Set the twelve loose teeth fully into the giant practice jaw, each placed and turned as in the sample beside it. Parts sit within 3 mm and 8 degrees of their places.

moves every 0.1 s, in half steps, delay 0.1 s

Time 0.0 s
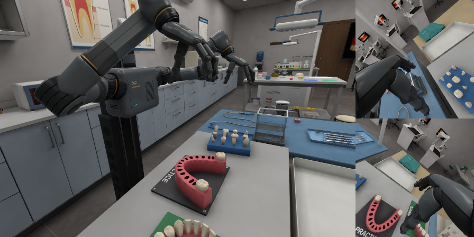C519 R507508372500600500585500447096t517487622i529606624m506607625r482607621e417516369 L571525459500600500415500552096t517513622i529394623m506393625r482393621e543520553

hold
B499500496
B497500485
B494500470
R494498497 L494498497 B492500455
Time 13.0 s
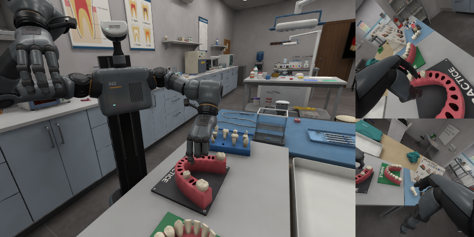C519 R422508359500600501547500412096t517487622i529606623m506607625r482607621e342516401 L512570372501600498535501594017t516477623i525432624m506455569r487460562e533542481

L602500577511408498500i500499500r500500503
L601500575511408500500m500500502r500500502
L601500575511408503500
L605502577511408503500m500500501
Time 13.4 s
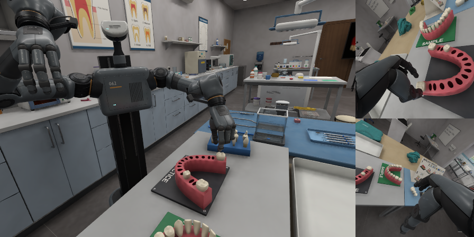C519 R422507359500600500547500412096t517487622i529606623m506607625r482607621e343516401 L534569389501600505468495595017t517477623i526431624m506456574r487460566e540542497

R500500500 L609502578513406505500e510486529
L605504577511408506500
L597508571508414506500
L583514562507426507500
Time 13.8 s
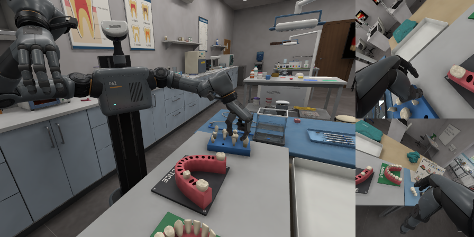C519 R422507359500600500547500412096t517487622i529606623m506607625r482607621e343516401 L557569406491599510415488552018t517477623i526430624m506456575r487460567e542540504

L557514543504450504500
L530510524503474503500
L510506510501490501500
hold
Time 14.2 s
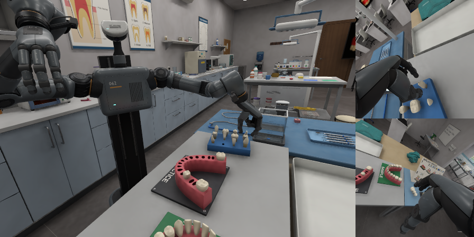C519 R422508359500600500547500412096t517487622i529606623m506607625r482607621e342516401 L569572416485599507402484515018t517477623i526430624m506456575r487460567e543541506

L500500500
hold
hold
hold
L500506500
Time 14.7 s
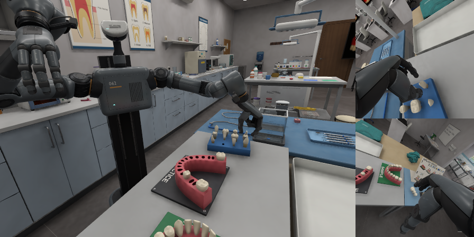C519 R422508359500600500547500412096t517487622i529606623m506607625r482607621e342516401 L569572417484599507402484514018t517477623i526430624m506456575r487460567e543541506

L500514500
L500522500
L500526500
L500526500
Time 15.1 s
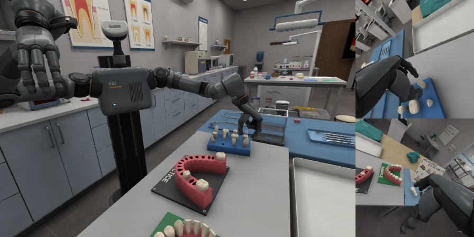C519 R422508359500600500547500412096t517487622i529606623m506607625r482607621e342516401 L569575417484599507402483514018t517477623i526430624m506456575r487460567e542542506

L500522500
L499518501
L499512501
L500506500
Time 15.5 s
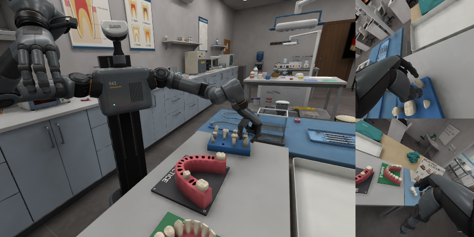C519 R422508359500600500547500412096t517487622i529606623m506607625r482607621e342516401 L569580417484599507402484514018t517477623i526430624m506456575r487460567e542544507

L500504500
L500502500
hold
hold
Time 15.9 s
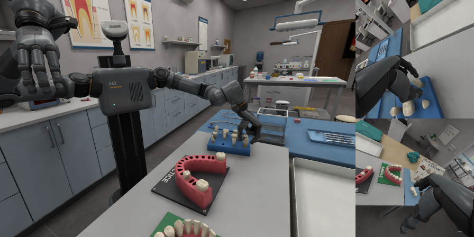C519 R422508359500600500547500412096t517487622i529606623m506607625r482607621e343516401 L569581417484599507402484514017t517477623i526430624m506456575r487460567e542544507

hold
Lt500498500i500501500
Lt500495500i500503500
hold
Lt500496500i500503500
Lt500496500i500503500
hold
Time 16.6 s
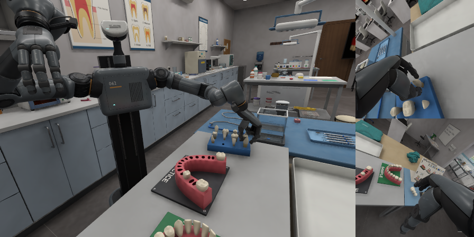C519 R422508359500600500547500412096t517487622i529606623m506607625r482607621e342516401 L569581417484599507402484514011t517472623i525434624m506456575r487460567e542544507

Lt500496500i500503500
Lt500496500i500503500
Lt500496500
Lt500501500i500499500
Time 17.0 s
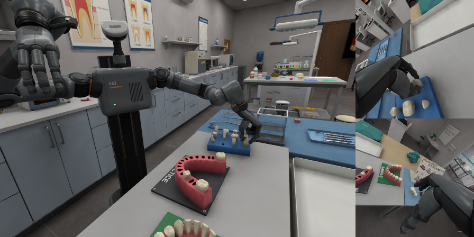C519 R422508359500600500547500412096t517487622i529606623m506607625r482607621e342516401 L569581417484599507402484514005t517468624i525437625m506456575r487460567e542544507

Lt501497499i500503499m500500499r500500499
Lt501493498i499507498m500500497r500500497
L500498500t501490497i499509497
L500490500m500500497r500500497
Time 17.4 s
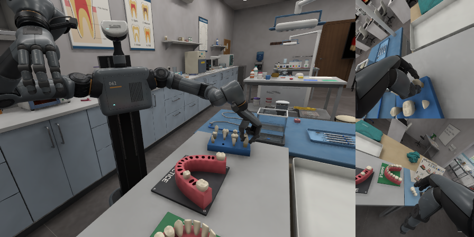C519 R422508359500600500547500412096t517487622i529606623m506607625r482607621e342516401 L569581417484599507402484514004t517467623i525438624m506456573r487460565e542544507

L500478500m500500497r500500497e504486499
L496450498500502500500m500500497r500500497e507474496
L489424494500510500500m500500497r500500497
L465414481500532500500i499508498m500500497r500500497
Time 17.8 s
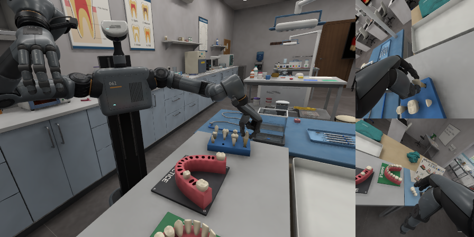C519 R422508359500600500547500412096t517487622i529606623m506607625r482607621e343516401 L569573416485599507403484516003t516466623i525438624m506456569r487460561e543541506

L440418466500554500500
L418442451500576500500m500500497r500499498
L403470443500590500500
L397490440500596500500
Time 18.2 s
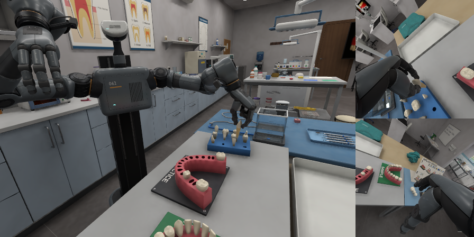C519 R422508359500600500547500412096t517487622i529606623m506607625r482607621e343516401 L555558408490599514420484557003t516466623i525438624m506456566r487459558e543536503

L396498439499596501500i499509497m500499498r500499499
L397500440499596501500
L396502442499596501500
L396502442499596501500e479496446
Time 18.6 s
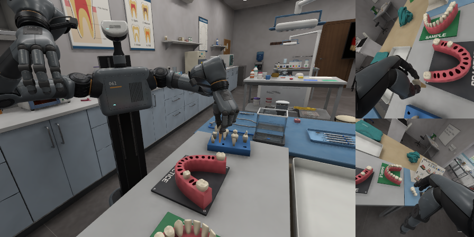C519 R422508359500600500547500412096t517487622i529606623m506607625r482607621e343516401 L533557395502598518479483596003t516466623i525438624m506455564r487458557e541537495

L396502442499596501500
L396504442499596501500
L397508443498594504500
L407516448500588503500t503491498r500499499
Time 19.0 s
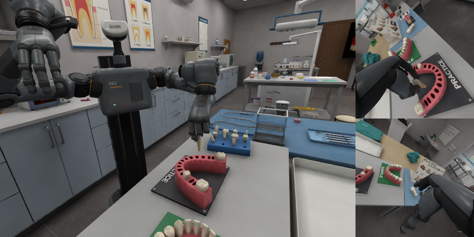C519 R422508359500600500547500412096t517487622i529606623m506607625r482607621e343516401 L511558381512599512548483586003t516466623i525438624m506455564r487458557e535536480

L417522452499578501500
L443520469499554501500
L469514485499528501500
L490506495497512500500
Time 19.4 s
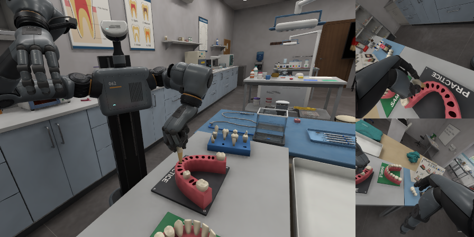C519 R421508358500600500547500412096t517487622i529606623m506607625r482607621e342516401 L496562372515599506583484553003t516466623i525438624m506455563r486457556e523534465

R503498503 L501502501
hold
hold
R497500500 L500500500500502503500
